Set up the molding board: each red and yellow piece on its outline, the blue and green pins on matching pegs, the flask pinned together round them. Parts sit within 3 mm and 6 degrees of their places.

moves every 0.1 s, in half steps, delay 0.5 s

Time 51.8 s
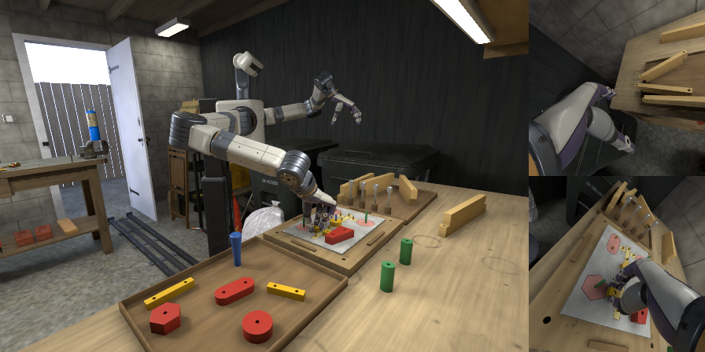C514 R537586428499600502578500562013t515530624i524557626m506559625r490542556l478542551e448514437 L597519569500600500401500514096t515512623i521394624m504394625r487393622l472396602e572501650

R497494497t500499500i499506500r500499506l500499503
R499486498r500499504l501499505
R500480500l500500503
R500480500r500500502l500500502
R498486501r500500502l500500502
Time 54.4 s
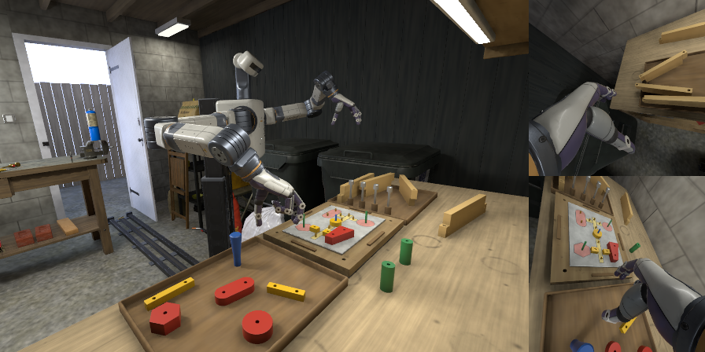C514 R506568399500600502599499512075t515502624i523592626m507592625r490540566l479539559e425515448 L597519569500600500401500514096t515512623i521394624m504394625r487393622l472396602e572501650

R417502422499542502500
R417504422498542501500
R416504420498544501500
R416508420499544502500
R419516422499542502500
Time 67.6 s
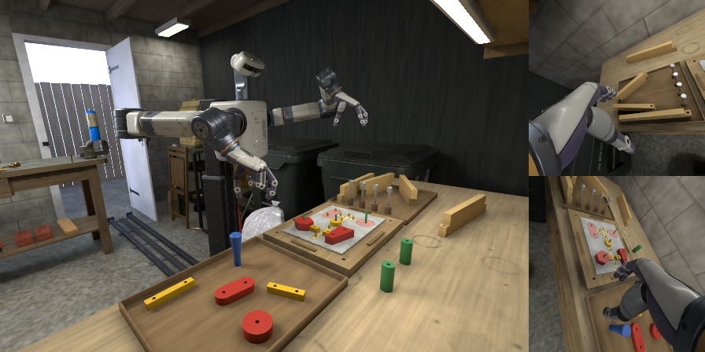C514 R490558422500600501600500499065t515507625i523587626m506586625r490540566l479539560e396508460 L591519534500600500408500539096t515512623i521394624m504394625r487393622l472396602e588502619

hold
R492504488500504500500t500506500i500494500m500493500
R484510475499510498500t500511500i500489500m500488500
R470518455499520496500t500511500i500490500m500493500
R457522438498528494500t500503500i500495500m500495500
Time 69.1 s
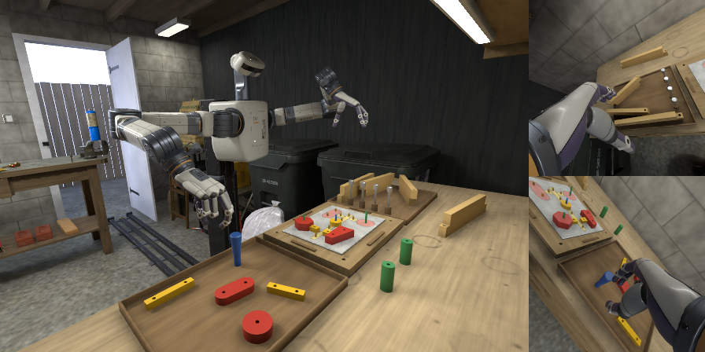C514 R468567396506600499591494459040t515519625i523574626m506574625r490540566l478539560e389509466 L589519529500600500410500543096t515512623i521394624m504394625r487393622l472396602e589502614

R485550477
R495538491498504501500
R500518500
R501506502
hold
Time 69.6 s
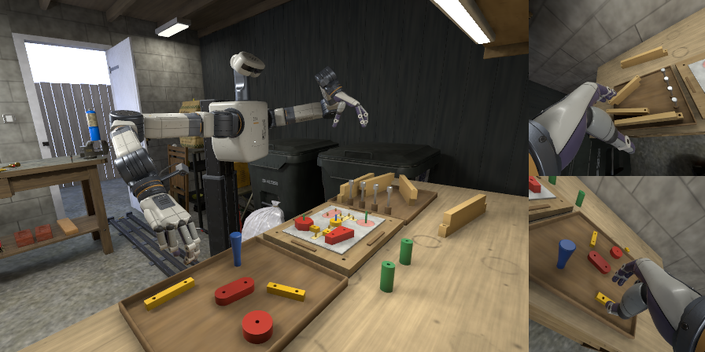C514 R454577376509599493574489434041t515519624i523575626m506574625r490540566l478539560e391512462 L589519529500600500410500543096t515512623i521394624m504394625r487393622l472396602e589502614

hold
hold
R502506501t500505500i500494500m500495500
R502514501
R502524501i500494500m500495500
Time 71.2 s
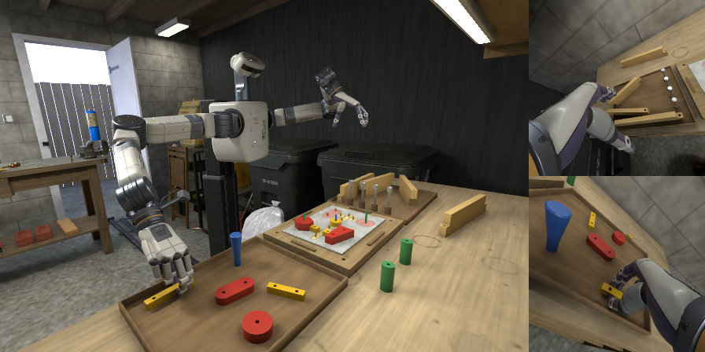C514 R453592374509599492571488430016t515529624i524559626m506561625r490540566l478539560e394516459 L589519529500600500410500543096t515512623i521394624m504394625r487393622l472396602e589502614

Rt502523492i498489496m499491496r500500497l501501497
Rt503523492i498488496m499490496r500500497
Rr500500497l500500498
R499492498i497488495r500500497l500500498
R499480498r500500497l500500498
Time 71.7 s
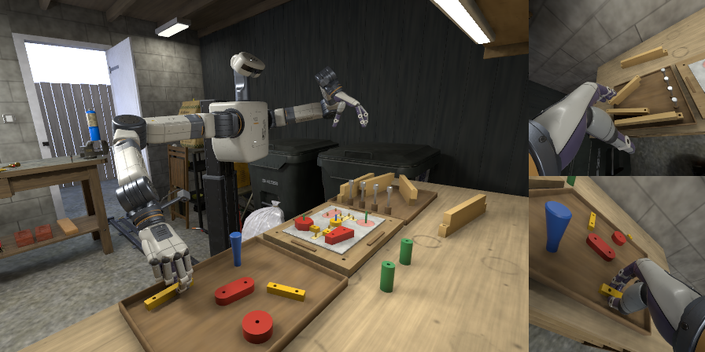C514 R453592374508599492571488430012t515530625i524556626m507558625r490540565l479539559e394516459 L589519529500600500410500543096t515512623i521394624m504394625r487393622l472396602e589502614

R500458500
R501432502r500501497l500501498
R503410503
R507400504
R527406515r499501499l500501498
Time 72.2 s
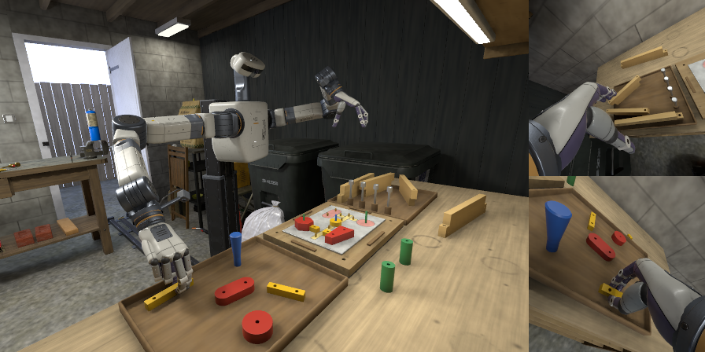C514 R453591373509599491571488430011t515531624i523556626m506557625r490540560l479540555e394515460 L589519529500600500410500543096t515512623i521394624m504394625r487393622l472396602e589502614

R552426529500502500500
R576456545
R588486551502502499500r500502499
R593504556502502499500e518480482
R595512556e520492477
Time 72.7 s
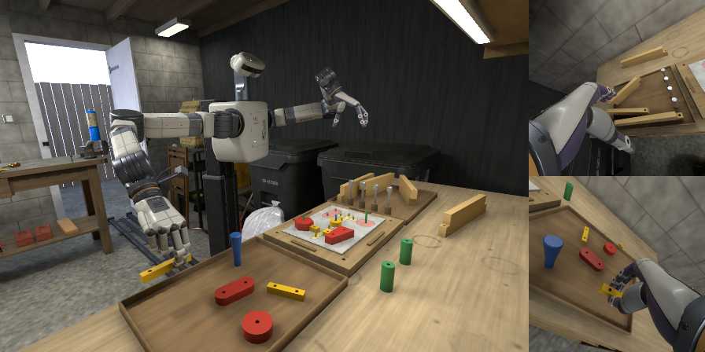C514 R454574374509599491571488430011t515531624i523556626m506557625r491541557l479541553e392510462 L589519529500600500410500543096t515512623i521394624m504394625r487393622l472396602e589502614

R595514554e525500472
R593516556502502499500e528508469
R593514556
R593514556
R595514556500502500500
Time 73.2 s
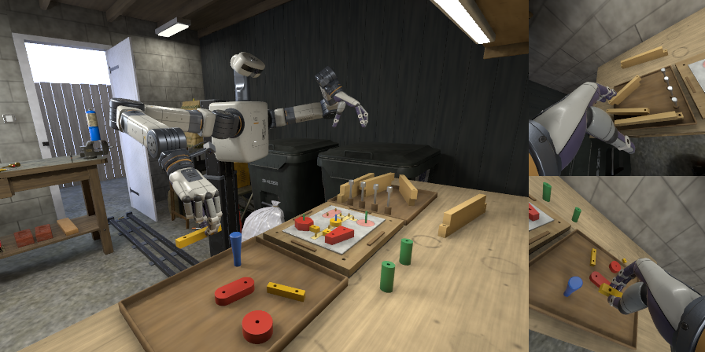C514 R472564385508599492570488429011t515531624i523556626m506557625r490543556l478542551e393502462 L589519529500600500410500543096t515512623i521394624m504394625r487393622l472396602e589502614

R595514556
R595512554502504499500
R593512554
R593514556
R594516558501502502500
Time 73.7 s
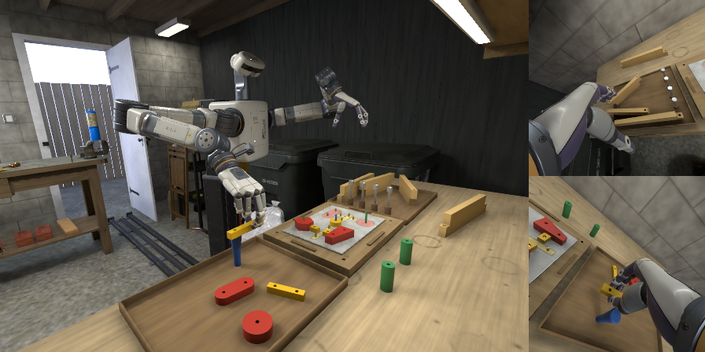C514 R498568400508599492569489428011t515531624i523556626m506557625r490543556l478542551e403505451 L589519529500600500410500543096t515512623i521394624m504394625r487393622l472396602e589502614

R593514554
R593514556
R588520551500502500500
R578530546e588532481
R556534534e568522489
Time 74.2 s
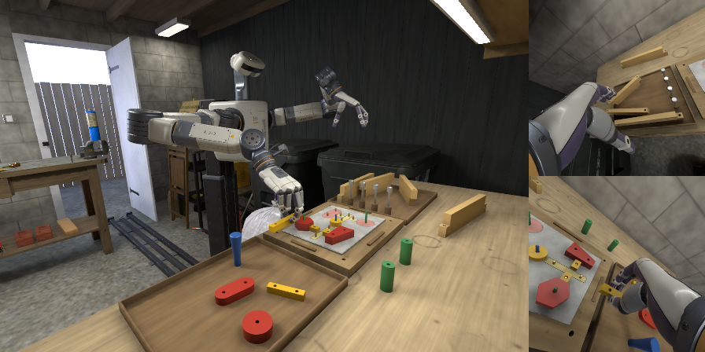C514 R520571413508599493567489427011t515531624i523556626m506557625r490543556l478542551e417511442 L589519529500600500410500543096t515512623i521394624m504394625r487393622l472396602e589502614

R528532517
R505524503
R498514501
hold
hold
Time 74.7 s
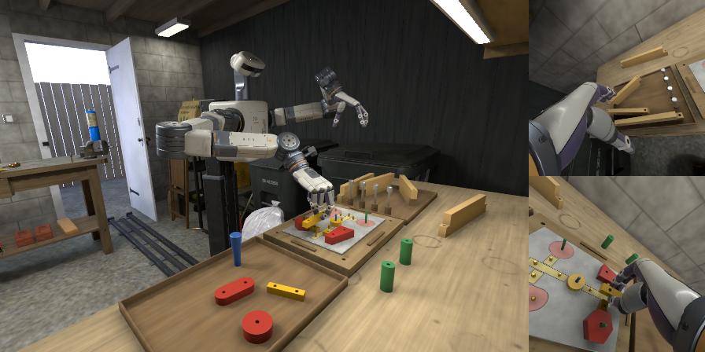C514 R542576427507600493566490426011t515531624i523556626m506557625r490543556l478542551e440521434 L589519529500600500410500543096t515512623i521394624m504394625r487393622l472396602e589502614

hold
hold
R500504500500496500500
R500508500t502522492
R500510500
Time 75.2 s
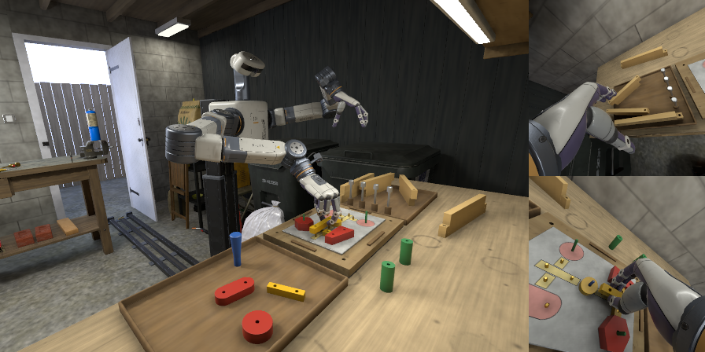C514 R546581429507599493566490426011t515531624i523556626m506557625r490543556l478542551e445523433 L589519529500600500410500543096t515512623i521394624m504394625r487393622l472396602e589502614

R500510500
R500510500
R500510500
R500510500
R500510500
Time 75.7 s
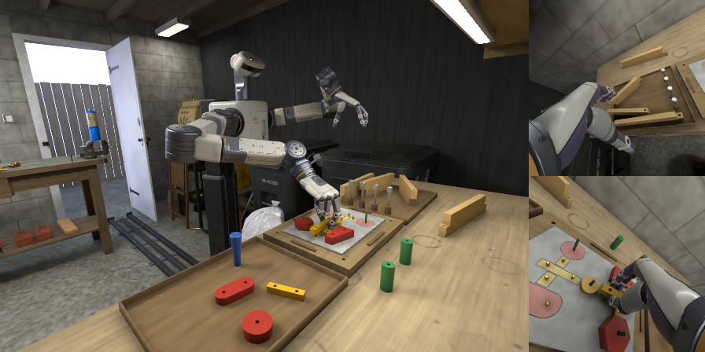C514 R546582429507599493567490427011t515531624i523556626m506557625r490543556l478542551e444523433 L589519529500600500410500543096t515512623i521394624m504394625r487393622l472396602e589502614

R500510500
R500508500
hold
hold
hold
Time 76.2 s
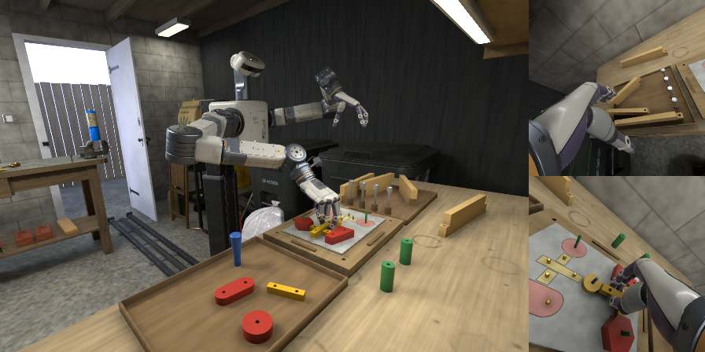C514 R546585429507599493567490427011t515531624i523556626m506557625r490543556l478542551e445524433 L589519529500600500410500543096t515512623i521394624m504394625r487393622l472396602e589502614

R500502500502500501500t501511497i499494498m500495498
R500500500t500501500i500500501m500499500
Rt500498500i500502500m500502500
Rt500496500i500504500m500504500
R499500502t500494500i500512500m500508500r500499502l500499501
R497498503i500509499m500508500r500496504l501497503
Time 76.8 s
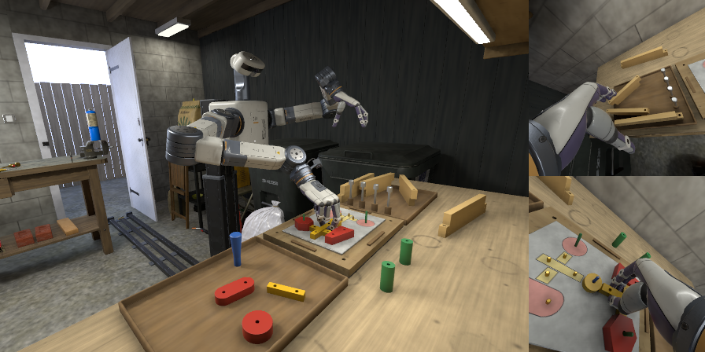C514 R546586429508599493567490427011t515531624i523556626m506557625r490543556l478542551e445524433 L589519529500600500410500543096t515512623i521394624m504394625r487393622l472396602e589502614

R497492503t501496500i500504499m500508500r500499505l500499504
R500484500t501500500m500507500r500499503l500499503
R502470499t500503500r500501504l500501504
R500458500m500500501
R500460500m500497500r500501503l500500503
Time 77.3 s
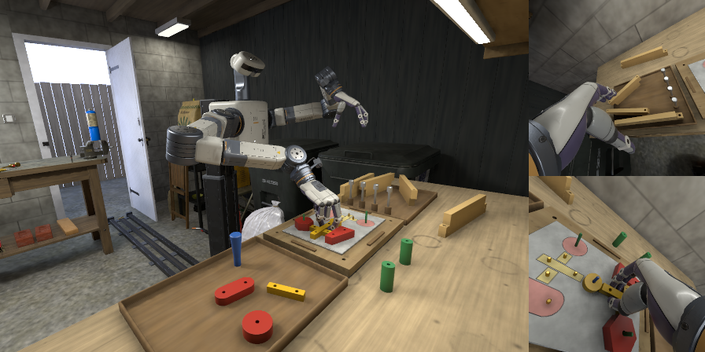C514 R546585429507600494567491427020t515527624i523562626m506561625r490543556l478542551e445524433 L589519529500600500410500543096t515512623i521394624m504394625r487393622l472396602e589502614

R500470500t500501500r500500502
R500486500
Rr500499501l501500501
Rr500499501
Rl501499501
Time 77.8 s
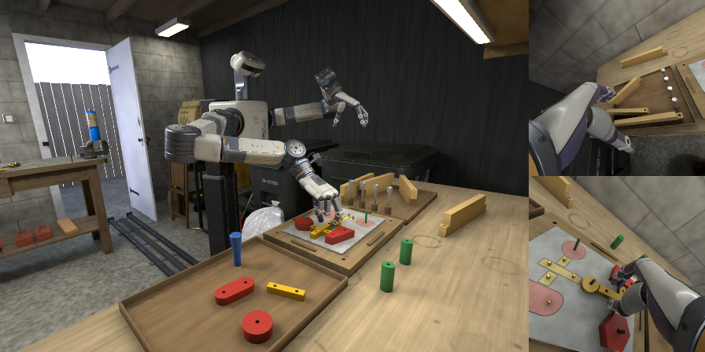C514 R545580429507600494567491427027t515526625i523566625m506570625r490541563l478540557e444522433 L589519529500600500410500543096t515512623i521394624m504394625r487393622l472396602e589502614

hold
Rt504502500i501504501m500500501
Rt527514497i502523501m501514504r500499507l500500501
Rt546533485i503553491m500540503r498507532l499500514
Rt544549469i502559480m499568488r494547553l492522540
Rt519556458i501543477m498561479r490591531l482564536
Rt496545463i500522483m498541476r493588499l480578508
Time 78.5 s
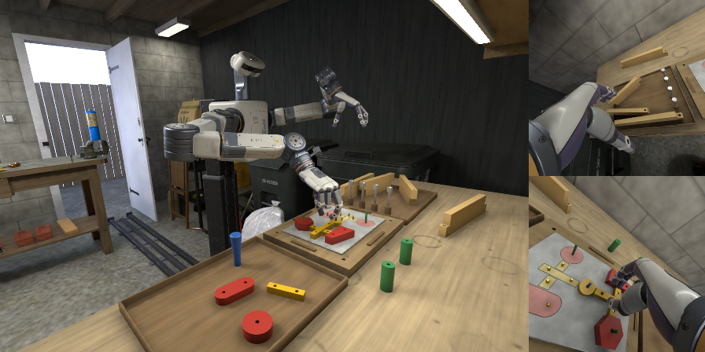C514 R545576429507600494567491427025t515527625i523566625m506567625r490540566l479539560e443521433 L589519529500600500410500543096t515512623i521394624m504394625r487393622l472396602e589502614

Rt486526479m499517486r500550482l486555485
Rt495508493i500502498m500505495r502514491
Rt496498505i501494506m500477516r502493505l499504497
Rt493489514i502484513m500420517r504447517l503482512
Rt484483517i502479515m501395477r507407489l513437511
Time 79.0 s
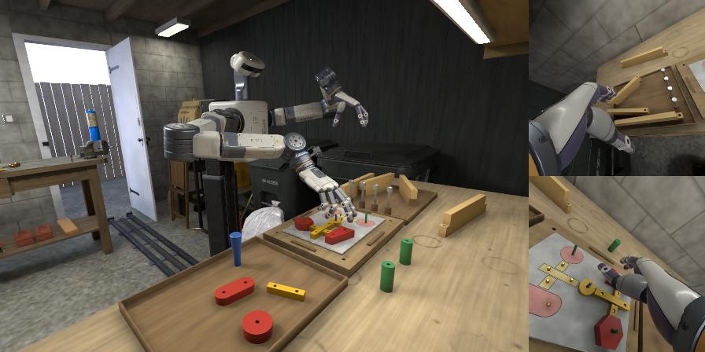C514 R545576429507600494567491427040t570577595i526631609m505634618r483589622l471564602e443521433 L589519529500600500410500543096t515512623i521394624m504394625r487393622l472396602e589502614

Rt478481514i501479513m501425440r506418449l520422476
Rt482487508r505460444l515447452
Rt490495501i500493503
Rt497498500m500500494l502499487
Rt500498500m500500498r500501494l500500496
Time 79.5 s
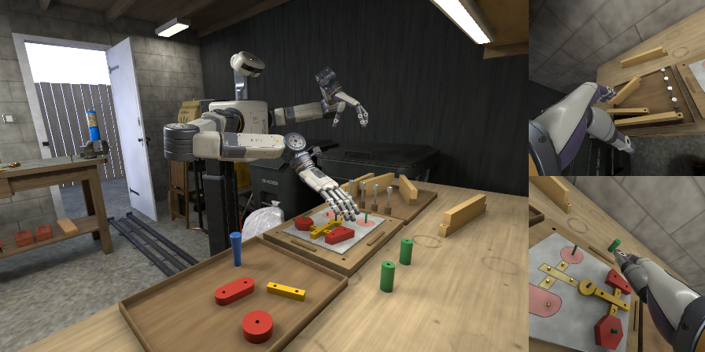C514 R545576429507600494567491427011t556598582i528632609m505615625r484618616l458614593e443521433 L589519529500600500410500543096t515512623i521394624m504394625r487393622l472396602e589502614

R499496496t500498500
R495488491500502500500r500500498l500500498
R485488471498506499500r500500499l500500499
R473494443498514499500
R462504419498518499500
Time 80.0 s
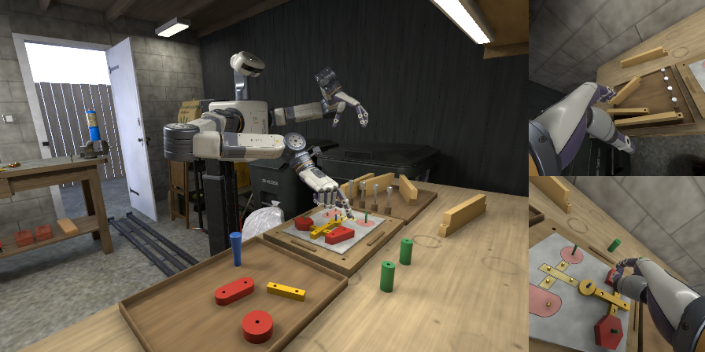C514 R545576429507600494567491427000t533580595i528610621m506540565r490537563l478537557e443521433 L589519529500600500410500543096t515512623i521394624m504394625r487393622l472396602e589502614

R456510405498522499500
R450516400498524499500
R450516400498524499500
R452514399498524499500
R451514398498524501500
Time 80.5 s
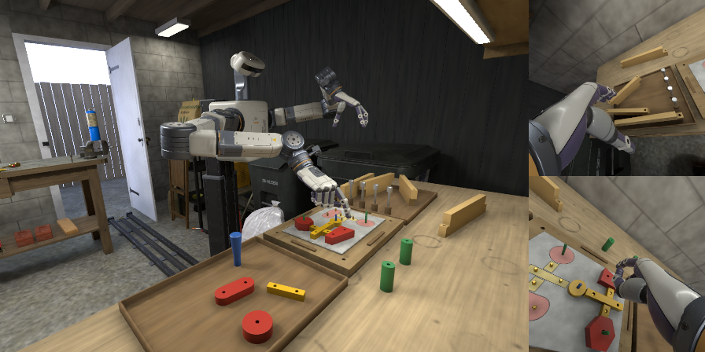C514 R543574423507599493564490424000t533578595i529610621m506540564r490537559l478537554e441520434 L589519529500600500410500543096t515512623i521394624m504394625r487393622l472396602e589502614

R452514399498524501500
R454514401498524499500
R452516399496526499500
R452516399496524499500
R454514399496524499500e517502495
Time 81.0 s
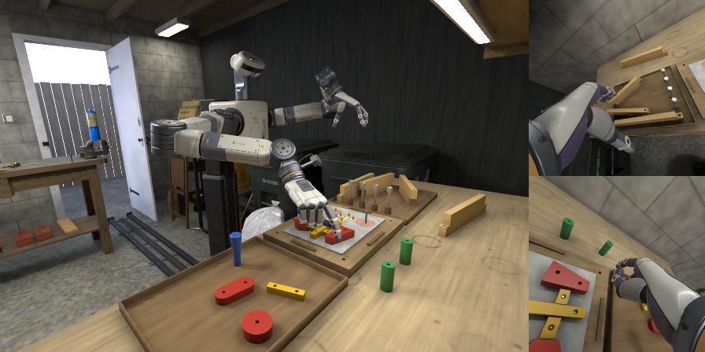C514 R531577398506599490547488413000t533578595i529610621m506540564r490538559l478537554e434519435 L589519529500600500410500543096t515512623i521394624m504394625r487393622l472396602e589502614

R454514399496524499500
R454512399496524499500
R452516399496524501500
R455514403496524501500
R459516410496522501500
